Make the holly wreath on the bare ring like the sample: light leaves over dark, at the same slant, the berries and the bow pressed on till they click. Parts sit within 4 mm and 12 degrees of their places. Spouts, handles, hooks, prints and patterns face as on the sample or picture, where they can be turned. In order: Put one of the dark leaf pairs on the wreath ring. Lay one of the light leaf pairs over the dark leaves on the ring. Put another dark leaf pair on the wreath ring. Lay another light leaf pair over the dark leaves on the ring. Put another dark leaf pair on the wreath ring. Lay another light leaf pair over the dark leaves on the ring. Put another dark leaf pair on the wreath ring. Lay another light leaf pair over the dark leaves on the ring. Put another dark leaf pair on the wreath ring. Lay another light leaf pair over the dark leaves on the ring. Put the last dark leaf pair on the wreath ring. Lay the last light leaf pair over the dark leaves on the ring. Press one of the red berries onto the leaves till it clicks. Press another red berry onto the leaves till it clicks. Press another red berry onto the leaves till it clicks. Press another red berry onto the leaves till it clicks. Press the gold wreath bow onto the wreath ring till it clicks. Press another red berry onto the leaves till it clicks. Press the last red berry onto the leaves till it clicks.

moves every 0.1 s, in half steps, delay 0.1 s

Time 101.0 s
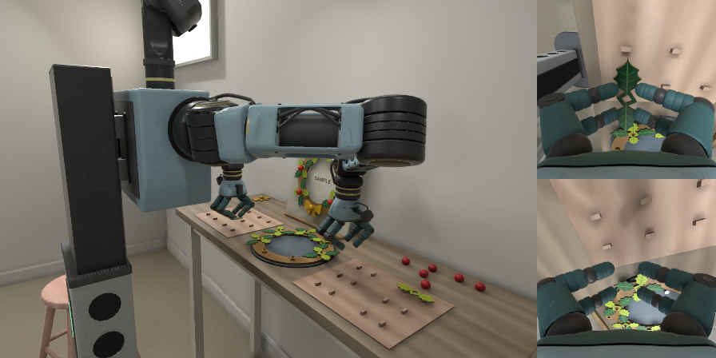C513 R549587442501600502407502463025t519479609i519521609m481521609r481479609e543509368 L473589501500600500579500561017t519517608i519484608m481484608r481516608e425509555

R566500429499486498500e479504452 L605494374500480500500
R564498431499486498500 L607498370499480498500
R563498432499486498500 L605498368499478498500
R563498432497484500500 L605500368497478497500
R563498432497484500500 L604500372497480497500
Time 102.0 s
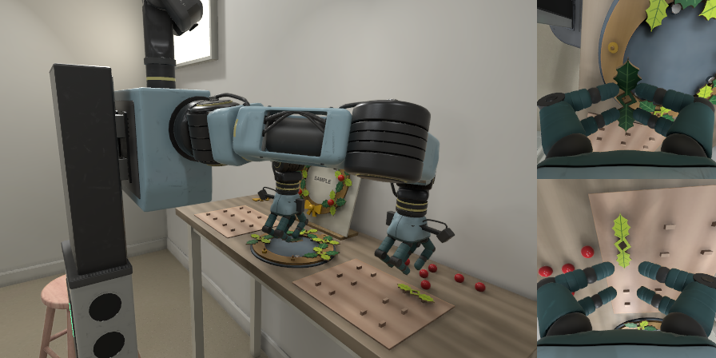C513 R575588415500600501416500445025t519479609i519521609m481521609r481479609e535511353 L513588452499600500561501580017t519517608i519484608m481484608r481516608e473515515

R515530481 L512538487
R506522492499498498500 L503528497
R500514497 L500518500
R497508500
hold
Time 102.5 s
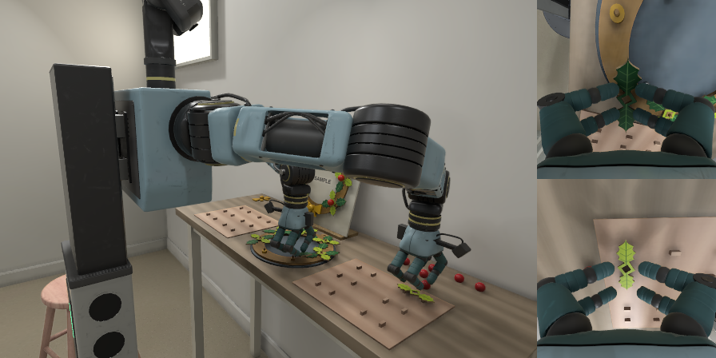C513 R579593410500600500418500443025t519479609i519521609m481521609r481479609e535513353 L517595448499600500558500581017t519517608i519484608m481484608r481516608e475519509

hold
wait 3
R497496503 L496500501
L494500502
hold
hold
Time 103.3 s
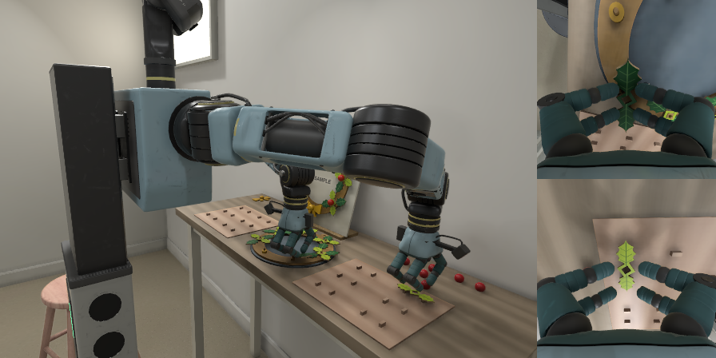C513 R579594411500600500418500443025t519479609i519521609m481521609r481479609e535513353 L517595448500600500559500581017t519517608i519484608m481484608r481516608e475520509

R496498501
L498498501
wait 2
R497504500 L497502500
R499510498 L497506500498498501500
R499520498 L497514500
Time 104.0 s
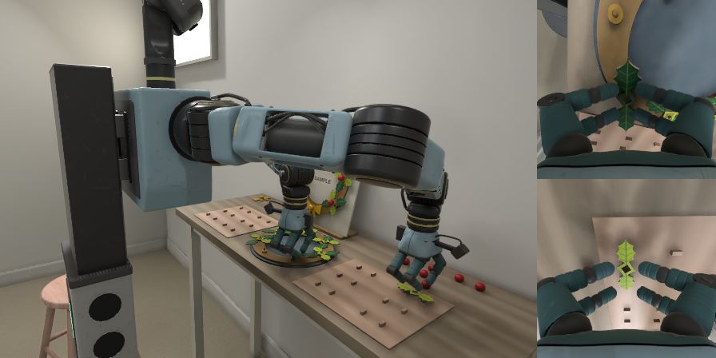C513 R579594411500600500418500443025t519479609i519521609m481521609r481479609e535513353 L517595448500600500558500581017t519517608i519484608m481484608r481516608e475520509

R499526498 L497518500
R497526500 L497520500
R497520500 L497516500
R497512500 L496510501
hold
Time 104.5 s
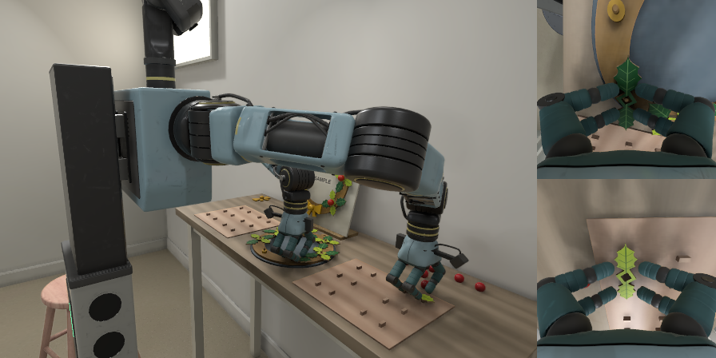C513 R579599411500600500418500443025t519479609i519521609m481521609r481479609e536514354 L517598448499600500558501582017t519517608i519484608m481484608r481516608e475521509

hold
L497508503
hold
hold
L497494503t500498501i500503499
L497482503
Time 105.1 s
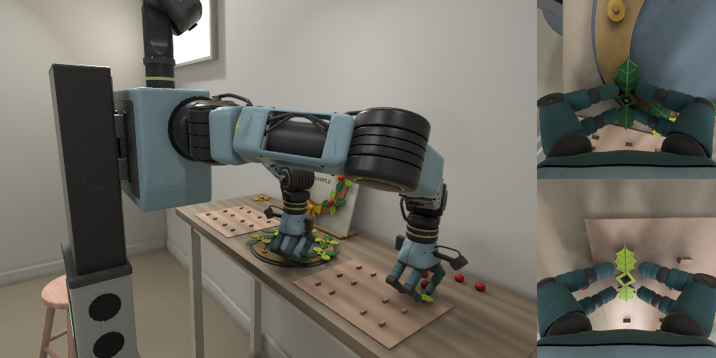C513 R579599410500600500418500443025t519479609i519521609m481521609r481479609e536514355 L517598448499600500558501582017t519517608i519484607m481484608r481516608e475521509

L498478501
L497480500
hold
hold
hold
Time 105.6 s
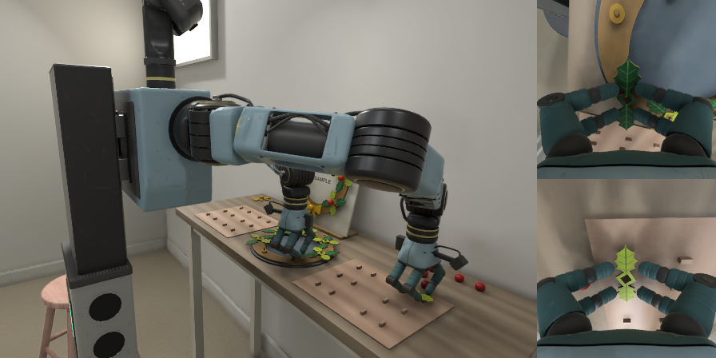C513 R579599411500600500418500443025t519479609i519521609m481521609r481479609e536514354 L517595448499600500558501582016t519517609i519484608m481484608r481516609e475520509

hold
L496500501503500500500
L494504500508500501500
L494512500
L496518501
L497520503
L498516501
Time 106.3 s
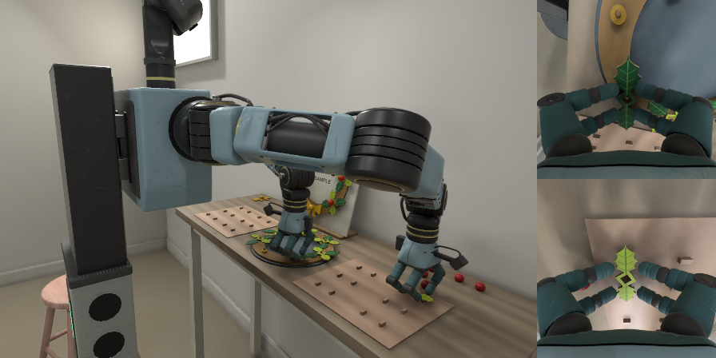C513 R579599410500600500418500443025t519479609i519521609m481521609r481479609e536514354 L516597448499600503558498582016t519517609i519484608m481484608r481516609e476520507

L497510500500502500500
L497504500
hold
Lt500498498r500496497
hold
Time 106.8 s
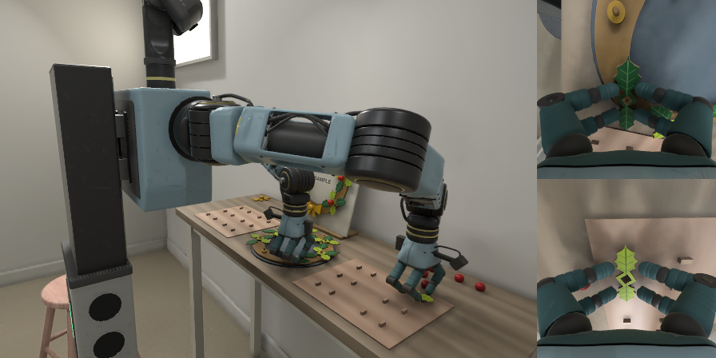C513 R579599410500600500418500443025t519479609i519521609m481521609r481479609e536514354 L516599448498600503558498581016t519517609i519484608m481484608r481516609e476521507

hold
Rt500505500i500495500m500495500r500505500 L497500500t500499499i500502499m500501499r500498499
R497500500 Lt500500501i500501500m500500499r500500501
Lt500502501i500498500m500498500r500503501
R497502500t500505500i500495500m500495500r500505500 L498496501t500505500i500495500m500496500r500505500
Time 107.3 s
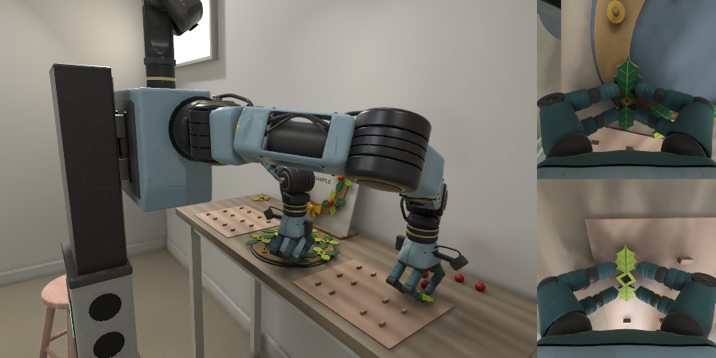C513 R579600410500600500418500443019t519483609i519518609m481518609r481482609e536514354 L516599448498600503558498581017t519517609i519484608m481484608r481516608e476521507

Rt500501500i500499500m500499500r500501500 L495480504t500506500i500493500m500495501r500506500
R497500500t500501499i500497498m500497498r500503498 L492460509m500495501r500505500
R497496500t500502498i500496497m500496497r500504497 L484424527i500496501
R497490500500498500500 L473396548
R494474502500496500500m500497499 L458394577
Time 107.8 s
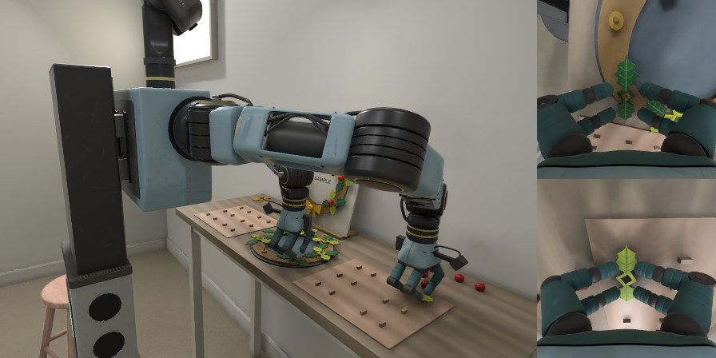C513 R579599410500600500418500443015t519484608i519516608m481516608r481485608e536514354 L515594449499600503558498581029t519523609i519478608m481478608r481522609e475518509

R488456508500490500500 L444412597500500500500
R466438519500474500500 L434446613
R443430532500454500500 L432472620498500501500
R413444549500428500500 L431490624498500501500
R390464562500408500500 L431498624
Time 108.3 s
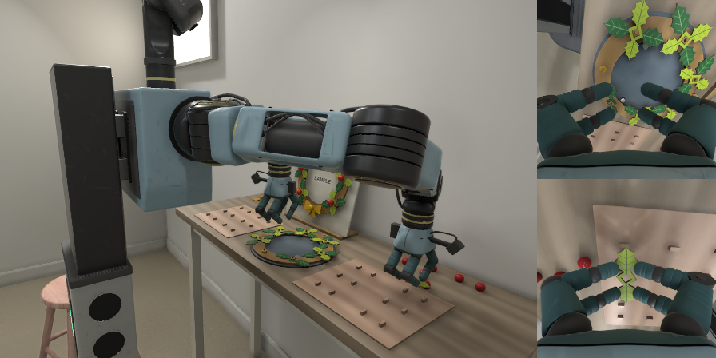C513 R575591413500600500426500433015t519485608i519516608m481515608r481485608e535513352 L506578468500600503558498581030t519523609i519477609m481478609r481523609e465509530

R370486573500392500500 L429500623
R361494579501384502500 L429500623
R358498581500382503500 L429500623498500501500
R357500580500380503500e537480566 L429502623e371494559
R357500580500380503500e540478582 L431502624
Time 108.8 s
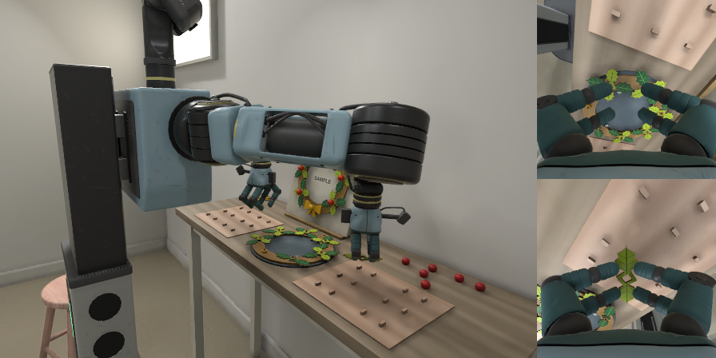C513 R552587427501600500487500401015t519485608i519516608m481515608r481485608e536512355 L493578493500600502558499581030t519523609i519477609m481478609r481523609e443508548

R360500580500380500500e542476599 L431502624500500500500
R366502575501388502500e537484606 L431500624
R376506568501398502500e531490611 L429500623
R400518553500418503500e522502601 L431500619
R428532539500440503500 L434500613500500500500
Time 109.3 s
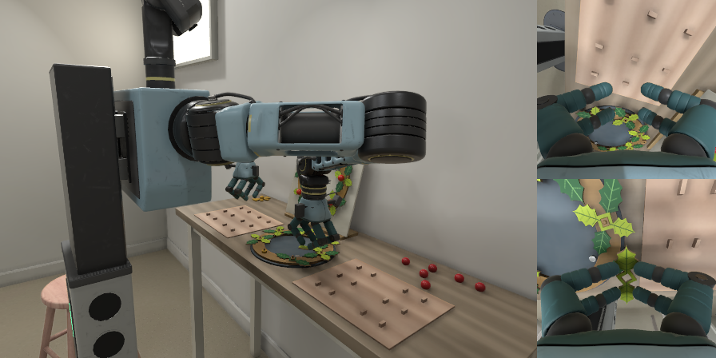C513 R525587443501600500562499421015t519485608i519516608m481516609r481485608e544508373 L480578518500600500558499581030t519523609i519477609m481478609r481523609e416508556

R459538523501466502500 L444500600
R481536509501484502500 L452500582
R493526501 L466500556
R497518497 L481500533
L490500516
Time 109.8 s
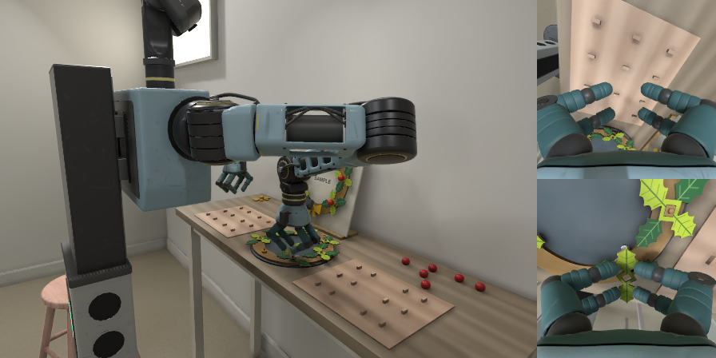C513 R516593449500600500581500441015t519485608i519516608m481516609r481485608e546511384 L470578537501600500558500581030t519523609i519477609m481478609r481523609e396510555

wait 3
R499500498
hold
hold
Rm500496497r500503499 L500498497
R502502496 L500498494
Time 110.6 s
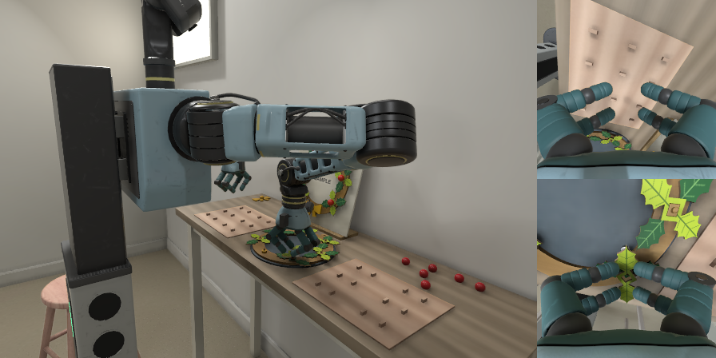C513 R516595449500600500581500441015t519485608i519516608m481516609r481485608e546511384 L468578539500600500558500581030t519523609i519477609m481478609r481523609e394510555

hold
hold
hold
hold
R499502498
R499504498498500501500
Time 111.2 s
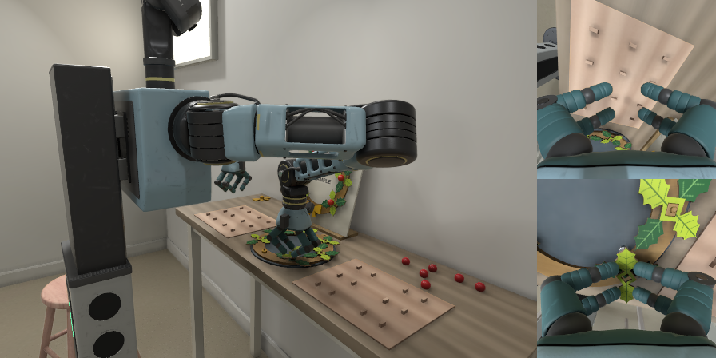C513 R516595448500600500581500441015t519485608i519516608m481515608r481485609e546512384 L469578539500600500558500581030t519523609i519477609m481478609r481523609e395510555

R499512498
R499516498
R499518498
R499514498
hold
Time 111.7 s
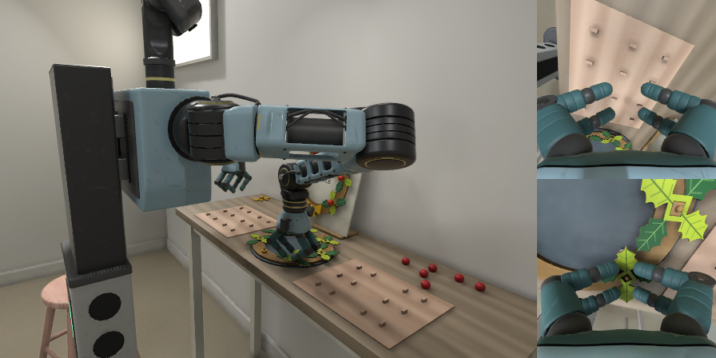C513 R516598448499600499581500441015t519485608i519516608m481515608r481485609e546513385 L469578539500600500558500581030t519523609i519477609m481478609r481523609e395510555

R500504497
hold
hold
R499500498
hold
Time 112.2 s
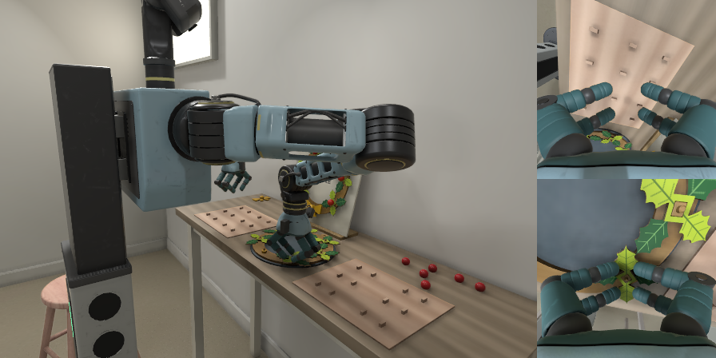C513 R516599448499600499581500441015t519484608i519516608m481515608r481485609e546513385 L469578539500600500558500581030t519523609i519477609m481478609r481523609e395510555

Rt500501499i500499500m500498499r500502499
R499502498t500499500i500499500m500499500r500499500
Rt500498500i500502500m500502500r500498500
R499500498t500495500i500505500m500505500r500495500
R500488497t500494500i500507500m500507500r500494500
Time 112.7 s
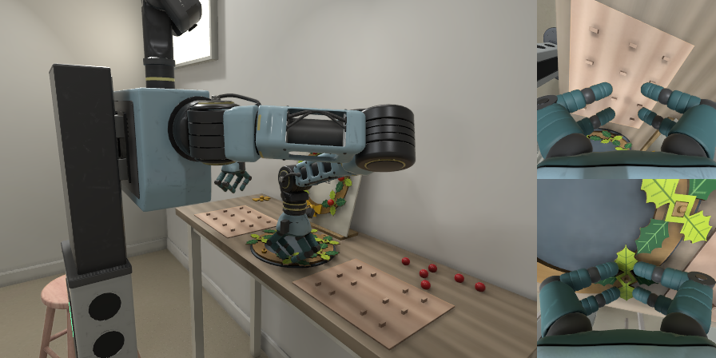C513 R516599448499600499581500441016t519483608i519516608m481516608r481484609e546513385 L469578539500600500558500581030t519523609i519477609m481478609r481523609e395510555

R506472495
R522452489500502500500
R550436478498506501500r500498500
R583438465497510503500t500499501i500501501
R618456450494512505500
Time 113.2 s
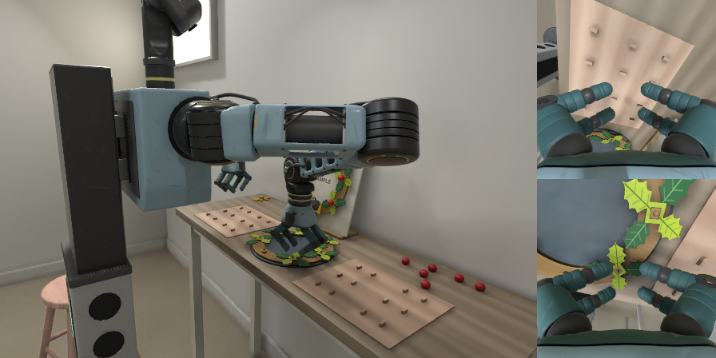C513 R521591446499600499580500440028t519478608i519522608m481522609r481478609e546511381 L469578539500600500558500581030t519523609i519477609m481478609r481523609e395510555

R644478440494514505500
R659492433492516507500e479496433
R666498429491518505500e484498458
R669500429491518505500e492498478
R669500429491518505500
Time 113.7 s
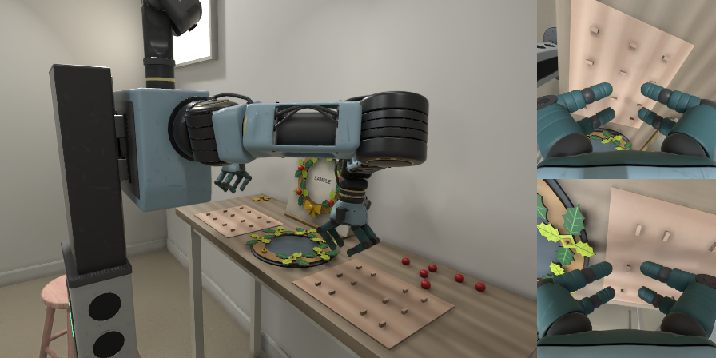C513 R550587434494600495573501432030t519477609i519523609m481522609r481478609e542509365 L469578539500600500558500581030t519523609i519477609m481478609r481523609e395510555

R665502430491518505500
R649512436493516504500 L499500498
R627528445494514502500
R595540460496510501500
R561540473
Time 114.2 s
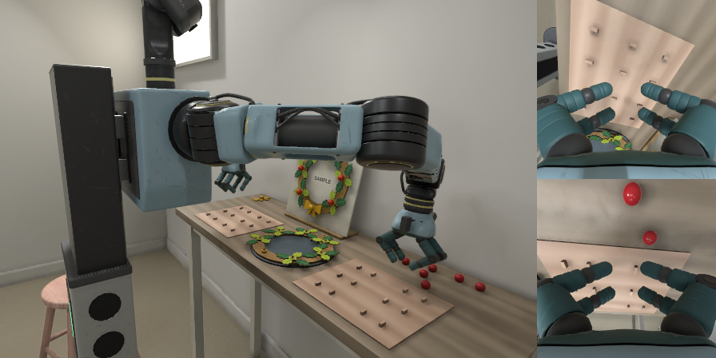C513 R580590421488599492564501424030t519477609i519523609m481522609r481477609e542510367 L469578539500600500558500581030t519523609i519477609m481478609r481523609e395510555

R532534485
R515522492
R503514497
hold
hold
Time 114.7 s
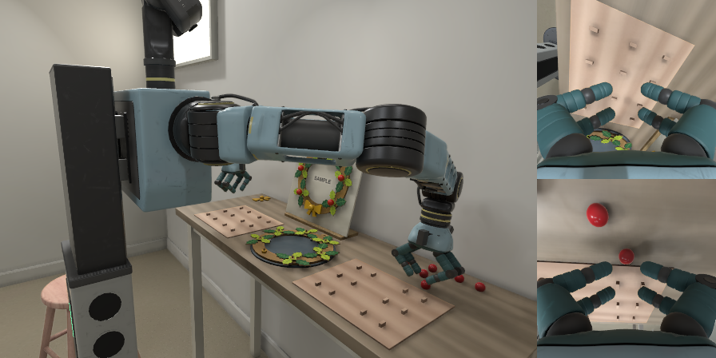C513 R586595418488599491563501423030t519477609i519523609m481522609r481477609e544513371 L469578539500600500558500581030t519523609i519477609m481478609r481523609e395510555

hold
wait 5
R496502498
R496508495
R496518495
R497526497
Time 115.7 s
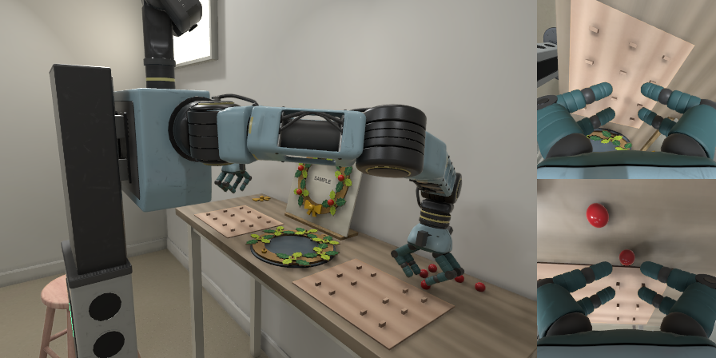C513 R586596418489599491563500423030t519477609i519523609m481522609r481477609e544513371 L469578539500600500558500581030t519523609i519477609m481478609r481523609e395510555

R499526498
R499520498
R497510500
hold
hold
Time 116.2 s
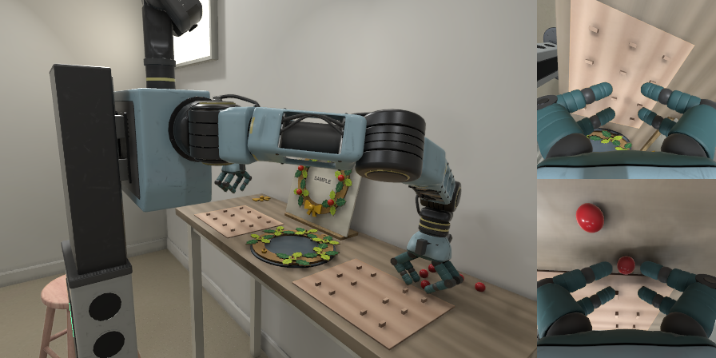C513 R586600418488599491563500423030t519477609i519523609m481522609r481477609e544515372 L469578539500600500558500581030t519523609i519477609m481478609r481523609e395510555

R499500498
R499500498
hold
Rt500505500i500495500m500495501r500505501
R499500498
R499502498497502500500t500505500i500495500r500505500
Rt500505500i500495500m500495500r500505500
